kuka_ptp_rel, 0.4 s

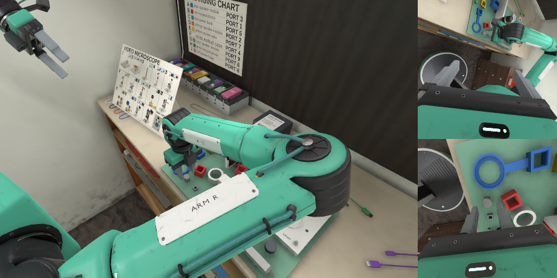R joints 107 39 -114 118 -85 72 5, 490 -146 61, 0 0 -100, 95 -32 0, 36. L joints 104 57 -57 122 -55 81 -110, 405 147 406, 13 -64 -76, -17 -77 62, 110. Torso joints 586. Camera 132 -470 651, 62 40 -68, 52 -85 -3

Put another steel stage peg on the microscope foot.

R: PTP_REL {A1 -0.19, A2 -0.46, A3 -0.03, A4 -0.26, A5 -0.04, A6 0.10, A7 0.28}
L: PTP_REL {A1 -0.03, A2 0.05, A3 0.01, A4 -0.01, A5 0.01, A6 0.00, A7 -0.06}
